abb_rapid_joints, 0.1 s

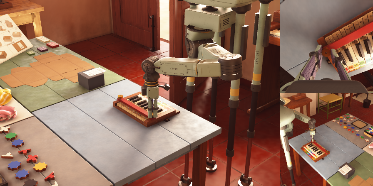R joints -61 97 94 141 88 82 139, 531 -51 64, 0 0 -100, -63 -78 0, 26. Torso joints 597. Base. Camera 1759 1063 999, -64 -62 -45, -68 73 -3
MoveAbsJ [-60.7,97.2,93.6,140.7,88.2,81.8,139.2], vmax, fine, tool0;
g_MoveTo 25.7;
Set_torso [596.7];
Set_base [0.0,0.0,0.0];

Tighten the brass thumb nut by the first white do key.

MoveAbsJ [-60.8,97.1,93.6,140.5,88.1,82.0,156.4], vmax, fine, tool0;
g_MoveTo 36.9;
Set_base [-0.1,-0.1,0.0];
